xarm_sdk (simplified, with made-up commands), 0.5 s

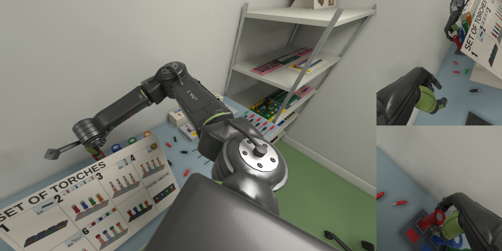R 557 -158 129, -2 3 -100, 98 -20 -2, 30, tips 15 24 124, 24 69 125, 6 69 125, -11 43 56, -22 42 51. L 557 195 232, 0 0 -100, -50 87 0, 13, tips 15 -27 124, 15 -66 125, 7 -44 74, -10 -40 66, -21 -39 60. Base. Head -59 44. Camera 67 -70 618, 37 -62 -70, -86 -51 0
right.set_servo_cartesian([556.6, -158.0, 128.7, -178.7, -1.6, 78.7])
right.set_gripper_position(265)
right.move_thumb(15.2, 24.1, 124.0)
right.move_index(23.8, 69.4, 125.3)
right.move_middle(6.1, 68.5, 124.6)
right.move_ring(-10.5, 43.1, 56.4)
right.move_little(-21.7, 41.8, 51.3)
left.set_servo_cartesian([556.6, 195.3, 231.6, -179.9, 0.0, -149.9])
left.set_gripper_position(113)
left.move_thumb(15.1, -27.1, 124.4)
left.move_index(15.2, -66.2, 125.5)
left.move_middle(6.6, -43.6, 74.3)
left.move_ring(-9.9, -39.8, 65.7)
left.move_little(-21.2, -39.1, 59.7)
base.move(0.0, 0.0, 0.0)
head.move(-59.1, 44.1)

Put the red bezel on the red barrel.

right.set_servo_cartesian([555.6, -155.3, 127.3, -179.5, -1.4, 34.2])
right.set_gripper_position(136)
right.move_thumb(16.7, 34.5, 121.9)
right.move_index(22.7, 60.5, 123.3)
right.move_middle(6.3, 64.7, 123.4)
right.move_ring(-10.7, 43.3, 56.0)
right.move_little(-21.3, 41.8, 51.3)
left.set_servo_cartesian([556.7, 195.7, 231.4, -179.9, -0.1, -149.9])
left.set_gripper_position(110)
left.move_thumb(15.5, -27.3, 124.4)
left.move_index(14.7, -65.7, 125.3)
left.move_middle(6.5, -43.7, 74.3)
left.move_ring(-10.0, -39.9, 65.7)
left.move_little(-20.9, -39.0, 59.7)
head.move(-59.0, 44.1)
